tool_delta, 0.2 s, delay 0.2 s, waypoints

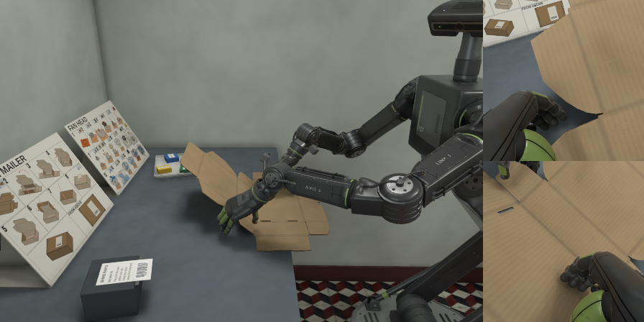R 132 586 1199, 4 100 -7, -98 2 -21, 69, tips 15 5 125, 21 89 125, 4 89 125, -12 90 122, -28 91 108. L -13 569 973, 2 92 39, 100 -5 6, 69, tips 15 -5 125, 21 -89 126, 4 -90 125, -13 -90 122, -27 -91 109. Base. Camera 605, -1 36 93, 100 2 0

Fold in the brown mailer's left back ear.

R497498509503499501505t500500500i500501500m498511501r500500500l500500500 L493523501500499501500t500500500r500500500l500499500 B499500500
